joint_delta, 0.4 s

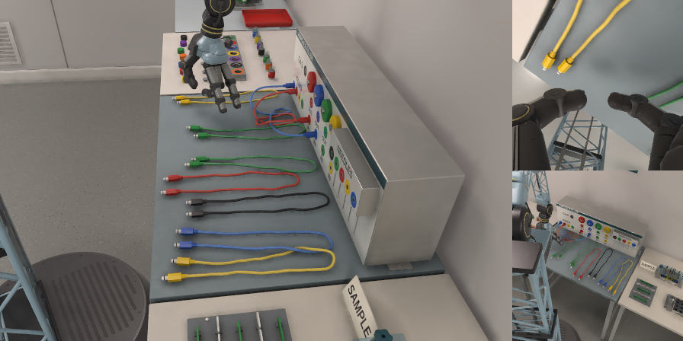R joints -6 67 -3 108 28 19 50, 558 57 928, -22 9 -97, 27 -95 -15, 26, tips 0 -26 158, 30 125 156, 0 23 160, -30 125 157. Torso joints 856. Camera 35 -1026 1566, 44 65 -62, 84 -54 3

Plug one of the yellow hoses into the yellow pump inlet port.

R379538435472639627800501t500500501i500500500m500500500r500500500 T501
